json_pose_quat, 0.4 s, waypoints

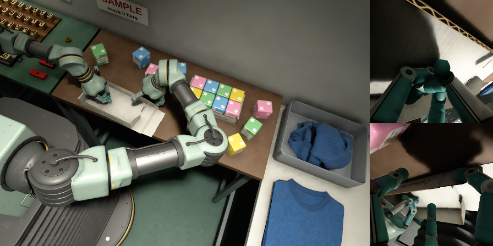R 472 -199 52, 3 42 -91, -90 -39 -21, 79, tips 0 -48 147, 41 23 146, -41 24 146. L 410 -60 -6, -2 -43 -90, 83 -52 23, 35, tips 0 -32 98, -16 8 123, 15 21 106. Base. Camera 5 -469 907, 44 8 -90, 36 -93 9
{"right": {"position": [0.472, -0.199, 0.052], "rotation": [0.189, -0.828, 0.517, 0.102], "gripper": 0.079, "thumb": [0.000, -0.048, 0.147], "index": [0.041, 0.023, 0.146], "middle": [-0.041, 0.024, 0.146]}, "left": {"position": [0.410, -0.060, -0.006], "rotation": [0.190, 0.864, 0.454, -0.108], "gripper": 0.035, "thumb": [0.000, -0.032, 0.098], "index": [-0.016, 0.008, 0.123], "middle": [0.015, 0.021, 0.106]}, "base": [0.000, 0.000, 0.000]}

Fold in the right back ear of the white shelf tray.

{"right": {"position": [0.436, -0.177, 0.050], "thumb": [0.000, -0.047, 0.146]}, "left": {"position": [0.407, -0.058, -0.025], "rotation": [0.185, 0.862, 0.457, -0.114], "gripper": 0.020, "thumb": [0.000, -0.011, 0.126], "index": [0.015, -0.020, 0.029], "middle": [-0.002, 0.003, 0.026]}}
